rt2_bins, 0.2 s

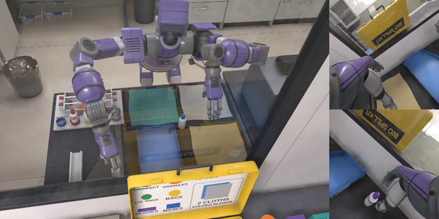R 677 -317 135, 2 0 -100, 97 26 2, 56, tips 15 11 125, 24 82 126, 6 82 126, -10 40 66. L 546 89 262, 0 0 -100, -100 0 0, 96, tips 15 12 123, 21 -106 124, 4 -106 125, -13 -107 122. Base. Camera 1295 -255 1169, -63 14 -76, 16 99 5

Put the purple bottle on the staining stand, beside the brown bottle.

0 132 130 110 128 128 128 106 128 128 128 128 128 128 128 128 128 128 128 128 128 128 128 128 128 128 0 128 128 128 128 128 128 128 128 128 128 128 128 128 128 128
